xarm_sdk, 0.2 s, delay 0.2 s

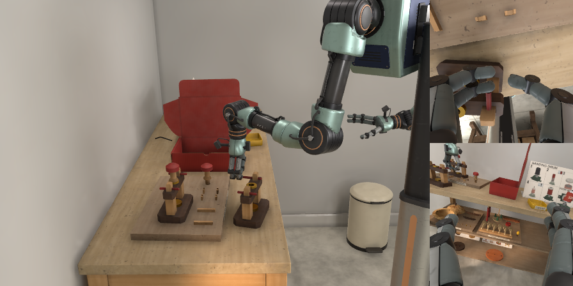R 297 -333 138, 66 75 -7, 74 -63 23, 126, tips 0 -75 146, 12 74 147, -12 74 147. L 410 297 102, 0 0 -100, 44 -90 0, 16, tips 0 17 130, 12 -16 130, -12 -16 130. Base. Camera -485 1290 727, 67 -66 -35, -71 -70 -5
right.set_servo_cartesian([296.8, -333.3, 137.6, 106.8, -75.8, 122.1])
right.set_gripper_position(850)
right.move_thumb(0.0, -74.9, 145.6)
right.move_index(11.5, 73.7, 146.7)
right.move_middle(-11.5, 73.7, 146.7)
left.set_servo_cartesian([410.5, 296.9, 102.2, -180.0, 0.1, 25.9])
left.set_gripper_position(111)
left.move_thumb(0.0, 17.5, 129.6)
left.move_index(11.5, -16.1, 130.4)
left.move_middle(-11.5, -16.0, 130.4)
base.move(0.0, 0.0, 0.0)

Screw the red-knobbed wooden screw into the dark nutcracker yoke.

right.set_servo_cartesian([296.5, -333.4, 137.7, 106.6, -75.8, 122.3])
right.move_index(11.5, 73.6, 146.8)
right.move_middle(-11.5, 73.6, 146.8)
left.set_servo_cartesian([400.1, 292.2, 102.9, -180.0, 0.1, 25.9])
left.set_gripper_position(109)
left.move_thumb(0.0, 17.1, 129.8)
left.move_index(11.5, -16.0, 130.3)
left.move_middle(-11.5, -16.2, 130.4)
base.move(0.0, -0.1, 0.0)
